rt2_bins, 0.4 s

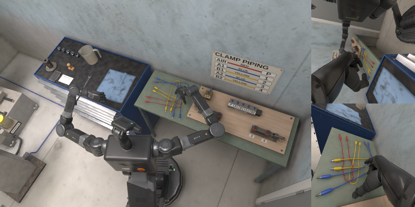R 478 -288 86, -9 8 -99, 77 64 -2, 72, tips 15 -12 123, 16 106 124, 6 43 74, -10 40 66, -21 39 60. L 422 265 218, 51 -35 -79, 57 82 0, 11, tips 17 -28 107, 18 -66 107, 6 -44 75, -10 -40 66, -21 -39 60. Base. Camera -347 -411 1594, 45 18 -87, 7 -98 -16

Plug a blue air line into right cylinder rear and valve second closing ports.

0 101 151 132 142 150 192 66 128 128 128 128 128 128 128 128 128 128 128 128 128 128 128 128 128 128 128 128 128 224 128 128 128 128 128 128 128 128 128 128 128 128 128 128 128 128 128 128
